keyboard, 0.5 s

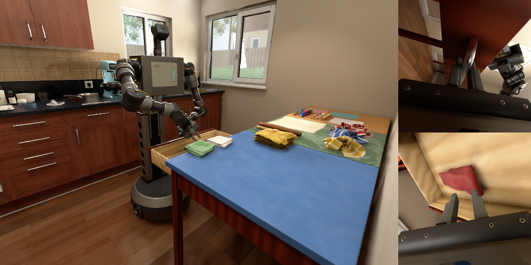R -3 454 1183, 50 77 40, -60 64 -47, 26. L -79 509 1286, 25 10 -96, 7 -99 -8, 12. Base. Camera 1266, 1 33 94, 100 -2 0

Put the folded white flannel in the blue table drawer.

R> r20 s6 e8 l2 z33 L> x12
